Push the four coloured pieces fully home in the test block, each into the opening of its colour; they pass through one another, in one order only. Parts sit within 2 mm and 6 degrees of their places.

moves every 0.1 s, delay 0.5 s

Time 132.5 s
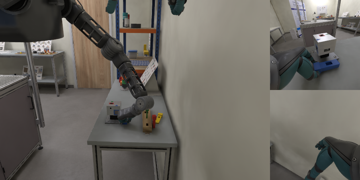C520 R506498340500600501600500499096t515488623i521606624m504606625r487607622e396445309 L488639484498588547600501502012t515470624i516430626m506456566r490459558e470537503

L499490496497499481500t501494499i501508499
L499492495497499481500m500500501
L498494494497498481500r500500501
L497496493497499481500i501507498
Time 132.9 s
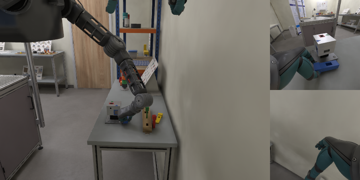C520 R506498340500600501600500499096t515488623i521606624m504606625r487607622e396445309 L489636484505589546600494502012t515470624i515431626m506456564r490458557e472534508

L497496491498499481500e503492507
L498497489498499481500t500492498i501508498
L497497487498499481500t500490498i501509498
L495498486499499481500t500489497i501511498m500500499r500499499
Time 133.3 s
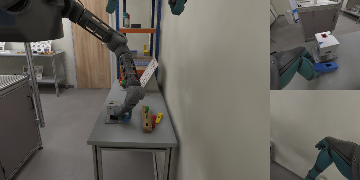C520 R506498340500600501600500499096t515488623i521606624m504606625r487607622e396445309 L490632482527586543595468504013t515472624i515431626m506455563r490458556e475529520

L495498484500499481500t501487496i502513497
L494499482500499481500t500492498i501508498
L492499482500499481500t500494498
L490500483500499480500m500500501r500501501
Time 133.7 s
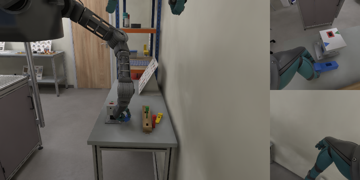C520 R506498340500600501600500499096t515488623i521606624m504606625r487607622e396445309 L490630478549577542583444507013t515472624i515431625m506455564r490458557e475526524

L489499483500499480500e489519483
L486499483501499480500t500491498i502509498e483525485
L483500485501498481500t500489498i502510498r500500499e478528486
L481500488501498480500t500488497i502512497m500500499e476528486
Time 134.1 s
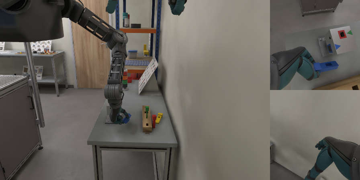C520 R506498340500600501600500499096t515488623i521606624m504606625r487607622e396445309 L489629471568559543562422508013t515471624i514431625m506455563r490457556e475529519

L480500492502498480500t501486496i502513497e474527487
L480501496502498481500t501485495i502515496e472525489
L481501500502498482500i502516496e472523493
L484501504502499485500t501485496e475518497
